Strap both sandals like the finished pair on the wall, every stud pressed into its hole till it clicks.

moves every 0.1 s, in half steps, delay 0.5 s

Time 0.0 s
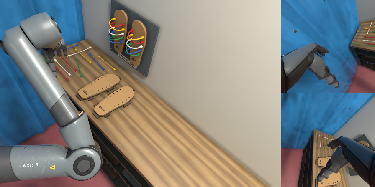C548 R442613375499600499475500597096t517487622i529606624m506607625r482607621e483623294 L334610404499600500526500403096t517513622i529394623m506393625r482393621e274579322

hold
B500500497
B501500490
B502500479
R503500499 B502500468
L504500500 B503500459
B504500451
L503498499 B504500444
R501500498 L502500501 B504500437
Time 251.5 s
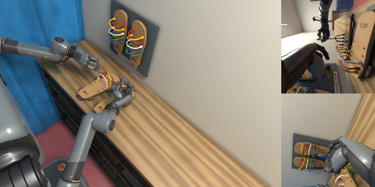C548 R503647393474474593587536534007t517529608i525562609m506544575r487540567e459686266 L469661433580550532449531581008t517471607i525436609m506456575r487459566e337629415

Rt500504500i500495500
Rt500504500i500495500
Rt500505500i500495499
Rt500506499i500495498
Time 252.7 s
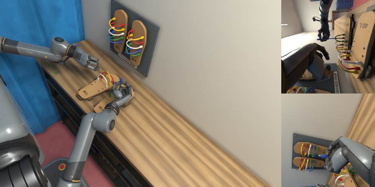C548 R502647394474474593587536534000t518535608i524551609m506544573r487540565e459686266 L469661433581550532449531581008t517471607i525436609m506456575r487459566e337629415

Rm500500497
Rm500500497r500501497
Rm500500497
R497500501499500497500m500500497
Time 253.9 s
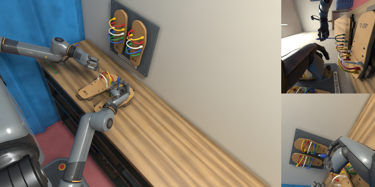C548 R498647395471486595592523532000t518535608i524551609m506545563r487542557e462686265 L469661433581550532449531581008t517471607i525436609m506456575r487459566e337629415

R464518508479494450500
R466520509479492450500
R470522509477492449500e558480501
R474524507476492447500e562478506
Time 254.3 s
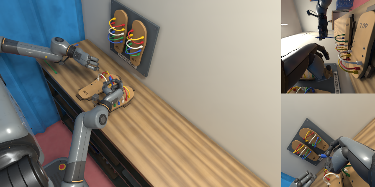C548 R489650396468511594595497532000t518535608i524551609m506545563r486542556e468684264 L469661433581550532449531581008t517471607i525436609m506456575r487459566e337629415

R478526507477492445500e561476509
R480526508477490445500
R486526506474490446500
R490526506474490446500
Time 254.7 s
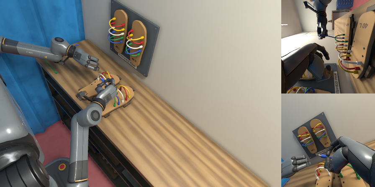C548 R482655398473538589586468540000t518535608i524551609m506545563r486542556e477682264 L469661433581550532449531581008t517471607i525436609m506456575r487459566e337629415

R494526506476488447500e559464520
R499524506477486445500t502517491i499485489e559460522
R503522506476486447500e553458524
R506522506478486448500t502515492i499486490e549458523
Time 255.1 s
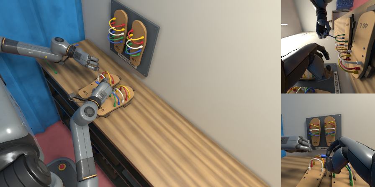C548 R478662399489562578563444553000t518535608i524551609m506545563r486542556e490676266 L469661433580550532449531581008t517471607i525436609m506456575r487459566e337629415

R509520505478486448500
R512516504479486450500
R513512505480486453500
R514512503480486453500
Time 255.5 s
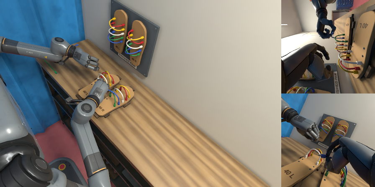C548 R478668400511575566531435569000t518535608i524551609m506545563r486542556e502668272 L469661433580550532449531581008t517471607i525436609m506456575r487459566e337629415

R514512503480486456500e533456522
R516510504481486458500e530456520
R516506504484486462500e525460518
R514504503486486463500e521462516
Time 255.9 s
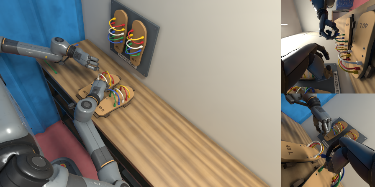C548 R481672401535575556498441581000t518535608i524551609m506545563r486542556e511659277 L469661433580550532449531581008t517471607i525436609m506456575r487459566e337629415

R514504503486488466500
R514502503488490471500
R508502502492494485500
hold
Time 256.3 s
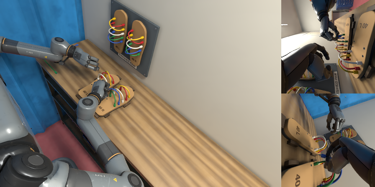C548 R485674402553568551472457586000t518535608i524551609m506545563r486542556e517650281 L469661433580550532449531581008t517471607i525436609m506456575r487459566e337629415

hold
hold
hold
hold
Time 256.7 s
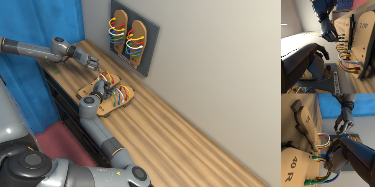C548 R488674402562560550458472586000t518535608i524551609m506545563r486542556e520645284 L469661433580550532449531581008t517471607i525436609m506456575r487459566e337629415

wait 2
R501506498503498495500
R502512496508498489500
R502518496512500486500
R501522498511500488500
R501520498506500492500
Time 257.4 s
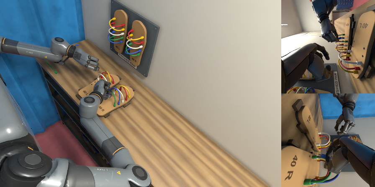C548 R488674402562560550458472586000t518535608i524551609m506545563r486542556e520644284 L469661433581550532449531581008t517471607i525436609m506456575r487459566e337629415

R500514500
R498512499
R500510500
R501508498
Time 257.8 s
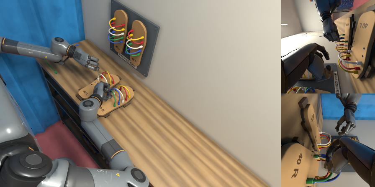C548 R489677402567552554455470584000t518535608i524551609m506545563r486542556e518649282 L469661433581550532449531581008t517471607i525436609m506456575r487459566e337629415

R501508498
R500508500
R500506500
R496506498498500504500t502517491i499485489e503494504
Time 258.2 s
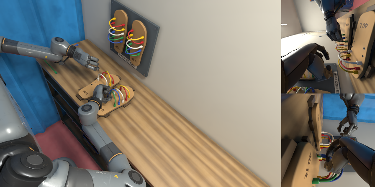C548 R488680402568549555455469584000t518535608i524551609m506545563r486542556e517651281 L469661433581550532449531581008t517471607i525436609m506456575r487459566e337629415

R495506497495500504500t503520489i499482487e504494505
R493506496495500504500t503522487i499480484 L500500500
R491510495495500504500t503525484i498478481
R493510496495500504500t504527482i498476479
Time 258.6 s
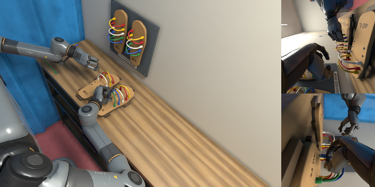C548 R489681402568549555455469584000t518535608i524551609m506545563r486542556e516651281 L469661433581550532449531581008t517471607i525436609m506456575r487459566e337629415

Rt505529480i498474476
R499510497
hold
Rt505528479
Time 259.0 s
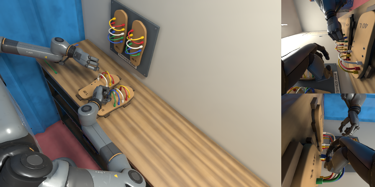C548 R488682401567552554456470584000t518536608i524551609m506545563r486542556e517650282 L469661433581550532449531581008t517471607i525436609m506456575r487459566e337629415

hold
R500514496
R500518496
R500522496
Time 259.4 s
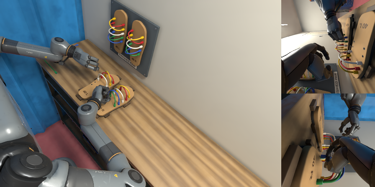C548 R487682401566553553456470585000t518537608i524551609m506545563r486542556e517650282 L469661433581550532449531581008t517471607i525436609m506456575r487459566e337629415

R500524496
R500524496
hold
hold
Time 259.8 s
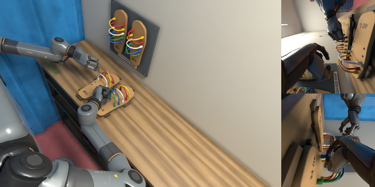C548 R487682401566553553456470585000t518537608i524551609m506545563r486542556e517650282 L469660433581550532449531581008t517471607i525436609m506456575r487459566e337629415

R498526495
hold
R499528493
hold
R502522496
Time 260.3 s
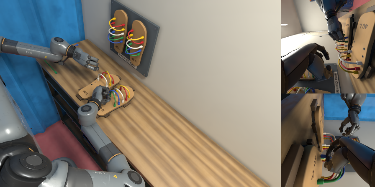C548 R487682401566552554456469584000t518537608i524552609m506545563r486542556e517651282 L469660433581550532449531581008t517471607i525436609m506456575r487459566e337629415

hold
hold
R504510497t504525482i498476479m500500501r500500501 L508500506495488497500
R504502497t501513491i499489490m500499505r500499504 L516500513488474493500
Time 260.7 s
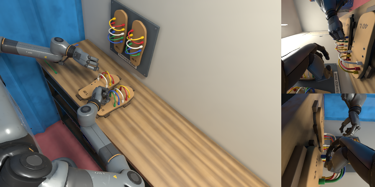C548 R487683401566553554456470584000t518537608i524552609m506545563r486542556e516651281 L469660433581550532449531581008t517471607i525436609m506456575r487459566e337629415

R504500497t500498498i501506498m500499509r500499505 L520502526481458490500
Rt499493500i501512500m500501507r500497507 L516504542475440487500
R501498498t499491500i501512500m500500506r500498507 L499508558472428490500
Rt499493501i501509501m500500504r500500505 L479512570472422494500
R495496497t500497500i500502500 L458520575470418498500
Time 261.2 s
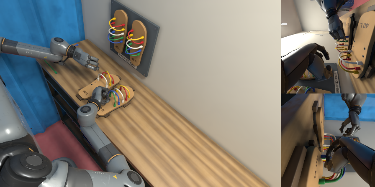C548 R487683401566553553456470585000t518537608i524551609m506545564r486542557e517651281 L470660434579550535445534576008t517471607i525436609m506456575r487459566e336633413

R490496493m500500502 L437526576468418501500
R480494483t500501500 L418532565464420504500e512544464
R471486473 L403538551461422504500e509532471
R474466473500502500500 L393546532456426506500
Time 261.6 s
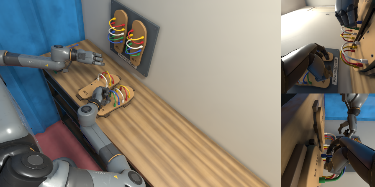C548 R487683400566554553456470585007t517530607i525563608m506544573r487539565e517651281 L471662446561553558422550536008t517471607i525436609m506456575r487459566e338651404

R486446475501506498500m500500499e511484497 L386554514449430507500
R512426481501508498500e517470498 L386556494442438503500
R537416490501512498500e522462496 L386556476434446497500
R558420497501516498500 L389544462431460486500
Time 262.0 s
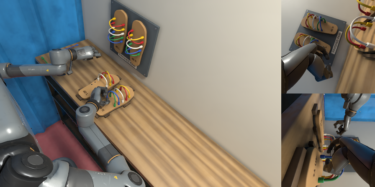C548 R484682398566554553456470585008t517529607i526564609m506544576r487541567e516651280 L455668461522571567418551473008t517471607i525436609m506456575r487459566e341662396

R574436501502518496500 L392530452432472475500
R580468504502518496500 L399512451438484467500
R578496507502516496500 L411498458449496464500
R562512506502512496500e503494490 L436500471467502469500
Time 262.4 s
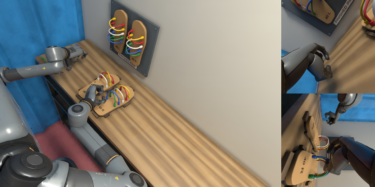C548 R484668393568553550460470587008t517529607i526564609m506544575r487541567e520646279 L430680462494593536444526422008t517471607i525436609m506456575r487459566e339666388

R540516505503508499500e500498496 L461510484482502479500
R520510504 L481518492492502489500
L494520499
L500512500
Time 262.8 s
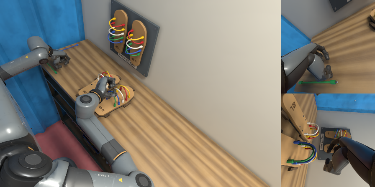C548 R500658393575551541471470591008t517529607i526564609m506544575r487541567e522640276 L408686451511599488461493408008t517471607i525436609m506456575r487459566e331667371

L500504500
hold
hold
hold
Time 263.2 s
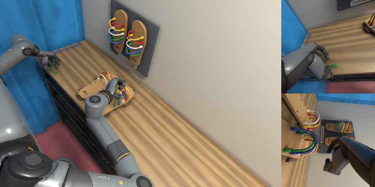C548 R508660394578550538475469592008t517529607i526564609m506544575r487541567e522640275 L401688447524594476457488410008t517471607i525436609m506456575r487459566e330667365

L500504500
L500510500
L500512500
L500512500
L500512500
L500510500
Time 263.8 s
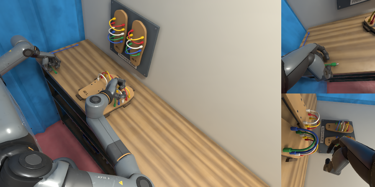C548 R508660394578550538475469592008t517529607i526564609m506544575r487541567e522640275 L401690447524594476457488410008t517471607i525436609m506456575r487459566e330667364

L501510498
L501512498
L500512500
L498498499i500500501
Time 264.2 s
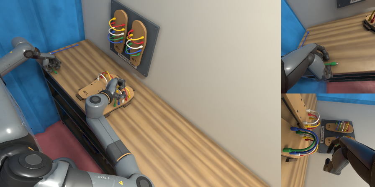C548 R508660394578550538475469592008t517529607i526564609m506544575r487541567e522640275 L401692447524594476457488410008t517471607i525436609m506456575r487459566e330668364

hold
hold
hold
hold
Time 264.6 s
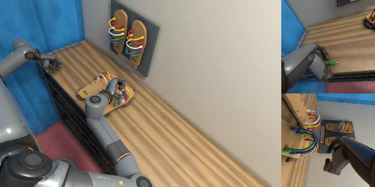C548 R508660394578550538475469592008t517529607i526564609m506544575r487541567e522640275 L401694447524594476457488410008t517471607i525437608m506456575r487459566e331668363

hold
L500502500t500496500i499505500
L500504500
Lt500496500i499505500
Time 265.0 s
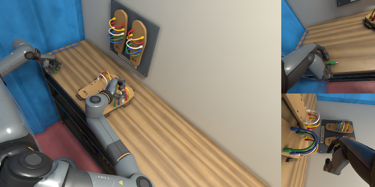C548 R508660394578550538475469592008t517529607i526564609m506544575r487541567e522640275 L401694447524594476457488410008t517471607i525437609m506456575r487459566e331668363

L499504497i499505500
Lt500498500i499505500
Lt500497500i499505500
Lt500497500i500504500
L500502500t500496500i500504500
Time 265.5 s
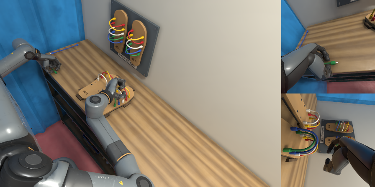C548 R508660394578550538475469592008t517529607i526564609m506544575r487541567e522640275 L401694447524594476457488410002t517467607i525442609m506456575r487459566e331668363

Lt500496500i500505499
Lt500500499i500501500
Lt501489494i499510493m500500499r500500499
Lt504478487i499519485m500500497r500500497
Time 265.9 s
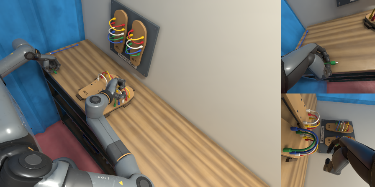C548 R508660394578550538475469592008t517529607i526564609m506544575r487541567e522640275 L401694447524594476457488410000t517465608i524447609m506456575r487459566e331668363

L500498500t505471481i498524478
L500490500m500500497r500500497
L500484500t504474483i498522481m500500497r500500497
L500480500t503478486i498520484m500500497
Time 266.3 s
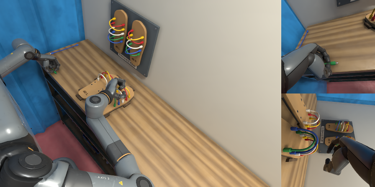C548 R508660394578550538475469592008t517529607i526564609m506544575r487541567e522640275 L401694447524594476457488410000t518465607i524449609m506456574r487459566e331668363

L500476500t503482490i499517488m500500497r500500497
L500476500t502485492i499513491m500500497
L500484500t501486493i499513492m500500497r500499497
Lm500500497
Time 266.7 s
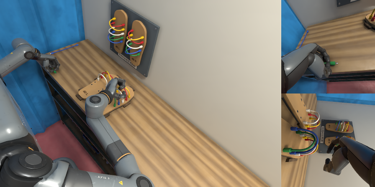C548 R508660394578550538475469592008t517529607i526564609m506544575r487541567e522640275 L401692447524594476457488410000t518463607i524449608m506456571r487459562e330668363

Lm500500497r500499498
Li499513491r500499498
L500498500m500499498
L502490501503504499500r500499499
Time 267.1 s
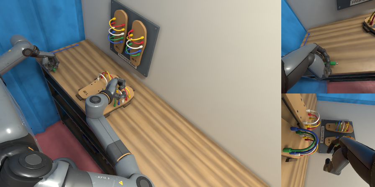C548 R508660394578550538475469592008t517529607i526564609m506544575r487541567e522640275 L401688447524594476457488410000t518463607i524449609m506456567r487459559e330667365

L506480506505510498500
L512474511513522498500
L521476516522536496500
L531482519533546493500
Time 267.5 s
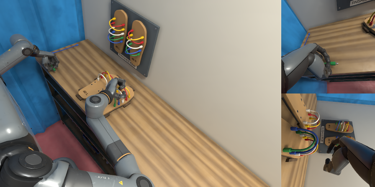C548 R508660394578550538475469592008t517529607i526564609m506544575r487541567e522640275 L401688447524594476457488410000t518463608i524450609m506456564r486458556e330667365

L535488519539552491500t502484491i499514490
L539492516543554491500t503481489i499516487
L543492513546552490500t503479487i498519485
L550490508549548489500t504476485i499521483
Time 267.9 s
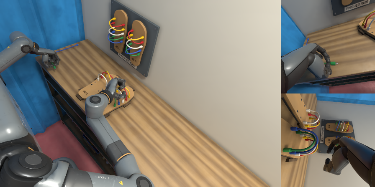C548 R508660394578550538475469592008t517529607i526564609m506544575r487541567e522640275 L403683449522596481443497418000t518463608i524450609m506455563r486457556e329666369

L555490502552546491500t504474483i498523480
L561490492554544492500t505472480i498525477
L567488484555542490500
L577486475555540490500
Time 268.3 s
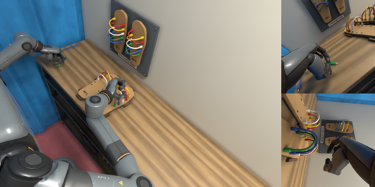C548 R508660394578550538475469592008t517529607i526564609m506544575r487541567e522640275 L412681453525597503416523450000t518463608i524449609m506455563r486457556e330665372

L583484467555536490500
L590484455550530490500
L594484446548526491500e527522496
L594482437542520493500e537528495
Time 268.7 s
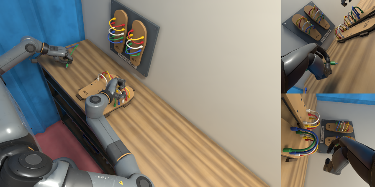C548 R508660394578550538475469592008t517529607i526564609m506544575r487541567e522640275 L426678453537588531409540494000t518463607i524449609m506455563r486457556e332667372

L595484432535516494500e542530493
L592484429527512496500t504473482i498524479e553534490
L588484427522510498500t504476484i499522481e563538484
L584484427517506498500t503479487i499519485m500499499r500499499
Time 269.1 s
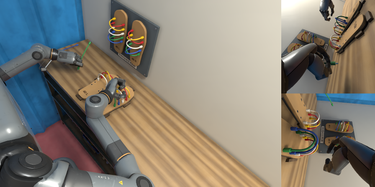C548 R508660394578550538475469592008t517529607i526564609m506544575r487541567e522640275 L446674444552569551414541532000t518463607i524449609m506455563r486457556e336670373

L576486434514504499500t502483490i499516488
L557488448509504500500t501486492i499514490m500500499
L536494467504502500500m500501500
L516498486m500501501r500500501
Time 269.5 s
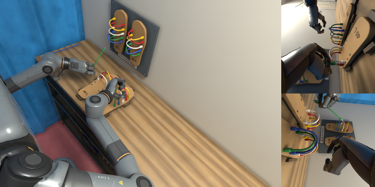C548 R508660394578550538475469592008t517529607i526564609m506544575r487541567e522640275 L467670429559554560419534548000t518463608i524449609m506455563r486457556e348678370

hold
Lr500501501
hold
hold
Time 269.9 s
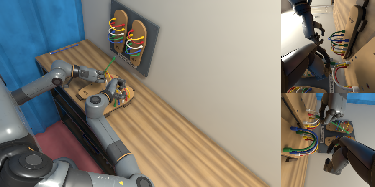C548 R508660394578550538475469592008t517529607i526564609m506544575r487541567e522640275 L480667418560550563421530553000t518463608i524449609m506455562r486456555e360683366

hold
hold
hold
hold
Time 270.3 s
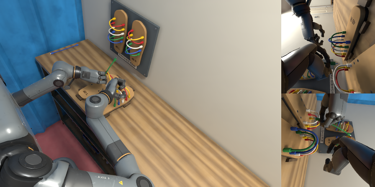C548 R508660394578550538475469592008t517529607i526564609m506544575r487541567e522640275 L481667417560549563421531553000t518463608i524449609m506455563r486457556e360683366

hold
L500514500
L502532501e492500489
L502544501e489498487
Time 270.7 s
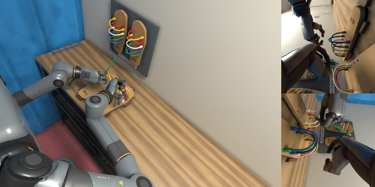C548 R508660394578550538475469592008t517529607i526564609m506544575r487541567e522640275 L480667418560549563421531553000t518463608i524449609m506455563r486457557e360683366

L503548499e487496491
L501538498500502500500e489498494
L500522500
L499512502
